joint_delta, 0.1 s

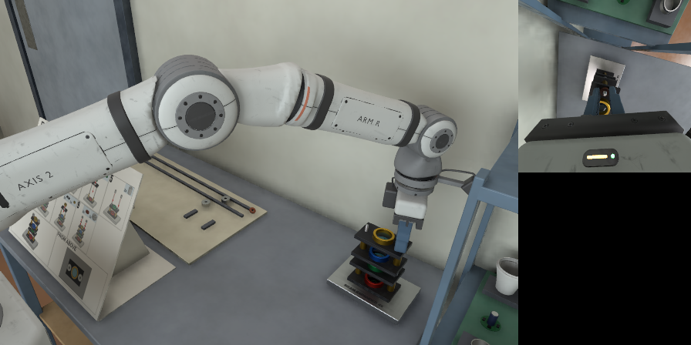R joints 31 65 45 -1 70 39, 693 -387 150, 0 -1 -100, -94 -33 0, 17. Torso joints 558. Base. Camera 93 -557 629, 65 57 -51, 66 -75 0

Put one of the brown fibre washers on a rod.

R500500500500500500484 B500500500
